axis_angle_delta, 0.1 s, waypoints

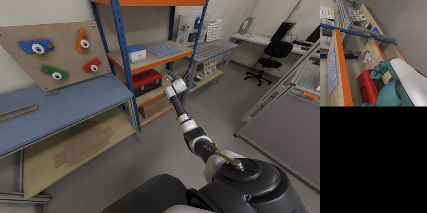R 690 -504 962, 100 2 0, 1 -77 -64, 63, tips 15 8 124, 23 85 125, 7 85 125, -10 40 66, -22 39 59. Base. Head -30 42. Camera 106 -46 1383, 58 -37 -72, -50 -87 4

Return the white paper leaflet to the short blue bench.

position: 0.0 0.0 0.0; rotation: 0.01 -0.20 0.98 0.6; gripper: 6.4; thumb: 0.0 -0.1 0.0; index: 0.0 0.0 0.0; middle: 0.0 0.0 0.0; ring: 0.0 0.0 -0.1; little: 0.1 0.1 -0.1
base: -2.2 -6.0 -1.1
head: 0.9 0.0
